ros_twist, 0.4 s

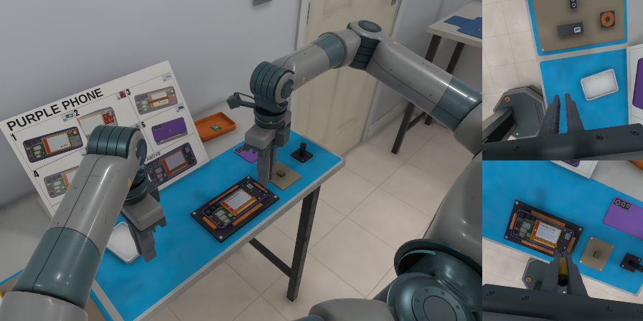R 497 41 931, 0 0 -100, 22 -98 0, 14. L 513 372 940, 0 0 -100, 100 -2 0, 13. Base. Camera 83 537 1545, 53 -53 -66, -70 -71 0

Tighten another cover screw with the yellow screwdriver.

right_twist: {linear: {x: 0.001, y: 0.001, z: -0.023}, angular: {x: 0.01, y: 0.01, z: 0.84}}
right_gripper: {position: 0.000}
left_twist: {linear: {x: 0.000, y: 0.000, z: 0.000}, angular: {x: 0.00, y: 0.00, z: 0.00}}
left_gripper: {position: 0.013}
cmd_vel: {linear: {x: 0.000, y: 0.000}, angular: {z: 0.000}}
